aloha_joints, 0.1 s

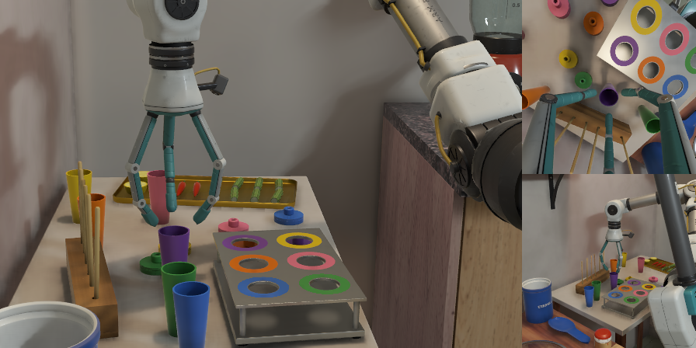R joints 5 135 11 103 -48 76 108, 533 -328 915, 0 0 -100, 0 100 0, 56, tips 0 -34 199, 30 17 200, -30 17 200. Torso joints 131. Camera 657 807 1301, -20 -94 -28, -98 21 1
[0.091, 2.359, 0.191, 1.800, -0.837, 1.319, 1.878, 0.32, 0.000, -0.034, 0.199, 0.030, 0.017, 0.200, -0.030, 0.017, 0.200, 0.131]

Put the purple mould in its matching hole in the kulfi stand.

[0.075, 2.353, 0.183, 1.816, -0.852, 1.290, 1.887, 0.32, 0.000, -0.035, 0.199, 0.030, 0.017, 0.199, -0.030, 0.017, 0.199, 0.131]
